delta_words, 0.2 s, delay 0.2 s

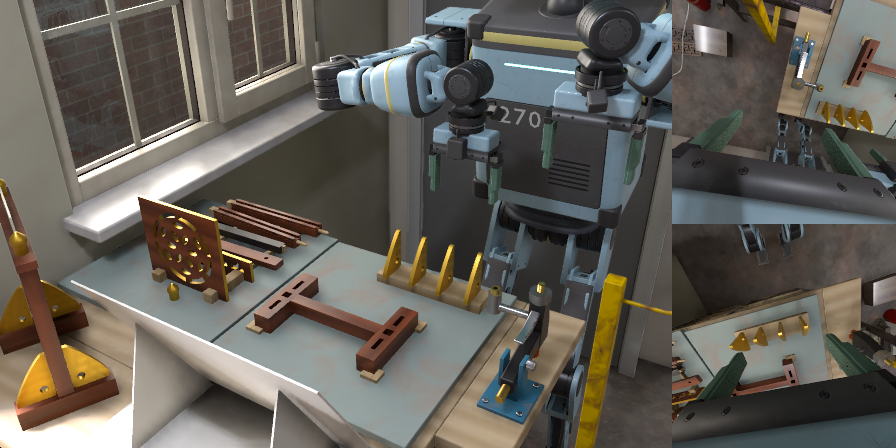R 216 588 1164, 0 100 -5, 81 -2 -59, 110. L 361 448 946, 1 100 0, -83 0 56, 110. Base. Camera 824, -2 49 87, 100 5 0

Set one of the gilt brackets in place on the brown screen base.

R right 24 down 48 near 31 tipnear 3 ccw 1 tipleft 1 L right 0 B500500500
